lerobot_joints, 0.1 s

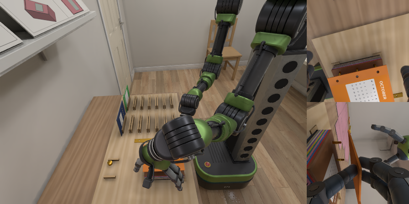R joints -57 18 76 9 -45 -17, 444 403 901, 37 93 1, -7 2 100, 0, tips 0 -7 144, 12 7 146, -12 7 146. L joints 44 31 95 37 -103 132, 526 558 963, 0 -2 -100, 94 -35 0, 126, tips 0 75 145, 12 -74 147, -12 -74 147. Torso joints 583. Base. Camera 505 800 1452, 4 -79 -62, -100 0 -7
{"right_j1.pos": -56.6, "right_j2.pos": 18.3, "right_j3.pos": 76.3, "right_j4.pos": 8.7, "right_j5.pos": -44.5, "right_j6.pos": -17.0, "right_grip.pos": 0, "right_thumb_x.pos": 0.0, "right_thumb_y.pos": -7.1, "right_thumb_z.pos": 144.2, "right_index_x.pos": 11.5, "right_index_y.pos": 7.0, "right_index_z.pos": 146.1, "right_middle_x.pos": -11.5, "right_middle_y.pos": 7.1, "right_middle_z.pos": 146.0, "left_j1.pos": 43.9, "left_j2.pos": 30.6, "left_j3.pos": 94.7, "left_j4.pos": 37.1, "left_j5.pos": -102.7, "left_j6.pos": 131.9, "left_grip.pos": 100, "left_thumb_x.pos": 0.0, "left_thumb_y.pos": 75.2, "left_thumb_z.pos": 145.4, "left_index_x.pos": 11.5, "left_index_y.pos": -74.1, "left_index_z.pos": 146.5, "left_middle_x.pos": -11.5, "left_middle_y.pos": -74.1, "left_middle_z.pos": 146.5, "t1.pos": 582.8, "forward.pos": 0.0, "left.pos": 0.0, "turn_left.pos": 0.0}

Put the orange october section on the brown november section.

{"right_j1.pos": -56.9, "right_j2.pos": 18.3, "right_j3.pos": 76.0, "right_j4.pos": 7.6, "right_j5.pos": -44.7, "right_j6.pos": -16.7, "right_grip.pos": 0, "right_thumb_x.pos": 0.0, "right_thumb_y.pos": 10.4, "right_thumb_z.pos": 134.8, "right_index_x.pos": 11.5, "right_index_y.pos": -9.8, "right_index_z.pos": 137.4, "right_middle_x.pos": -11.5, "right_middle_y.pos": -8.2, "right_middle_z.pos": 138.1, "left_j1.pos": 43.9, "left_j2.pos": 30.6, "left_j3.pos": 94.7, "left_j4.pos": 37.1, "left_j5.pos": -102.7, "left_j6.pos": 131.9, "left_grip.pos": 100, "left_thumb_x.pos": 0.0, "left_thumb_y.pos": 75.2, "left_thumb_z.pos": 145.4, "left_index_x.pos": 11.5, "left_index_y.pos": -74.1, "left_index_z.pos": 146.5, "left_middle_x.pos": -11.5, "left_middle_y.pos": -74.1, "left_middle_z.pos": 146.5, "t1.pos": 582.8, "forward.pos": 0.0, "left.pos": -0.1, "turn_left.pos": 0.0}
